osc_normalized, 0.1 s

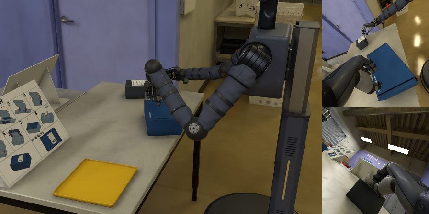R 685 -305 851, 66 59 -47, 27 40 88, 0, tips 16 42 123, 21 53 125, 5 51 125, -13 46 121, -27 49 110. L 484 123 915, -8 -5 -100, -42 91 -2, 32, tips 15 -23 124, 21 -71 125, 4 -71 125, -13 -71 122, -28 -73 109. Base. Camera -47 1661 1572, 29 -87 -39, -95 -32 1

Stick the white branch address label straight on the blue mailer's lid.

[-0.039, -0.014, 0.048, 0.000, 0.000, 0.000, 0.99, 0.000, 0.000, 0.000, 0.000, 0.000, 0.000, 0.000, 0.000, 0.000, 0.000, 0.000, 0.000, 0.000, 0.000, 0.000, 0.000, 0.000, 0.000, 0.000, 0.000, 0.000, 0.33, 0.000, 0.000, 0.000, 0.000, 0.000, 0.000, 0.000, 0.000, 0.000, 0.000, 0.000, 0.000, 0.000, 0.000, 0.000, 0.000, 0.000, 0.000]
